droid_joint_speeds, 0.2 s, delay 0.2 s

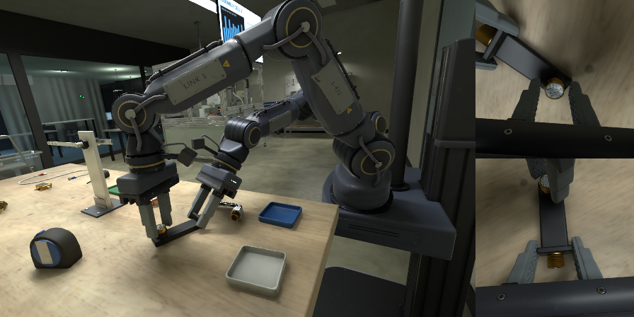R joints -59 87 24 35 -42 41 14, 367 498 20, 26 60 -76, 92 -40 0, 40. L joints 32 26 -15 74 -8 67 148, 399 574 36, 0 0 -100, -17 98 0, 34. Torso joints 420. Camera 46 824 267, 51 -82 -26, -86 -51 -8

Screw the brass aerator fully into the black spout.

[0.00, 0.00, 0.00, 0.00, 0.00, 0.00, 0.00, 0.77, 0.01, 0.00, 0.01, -0.01, 0.00, 0.01, -0.04, 0.88, 0.000]
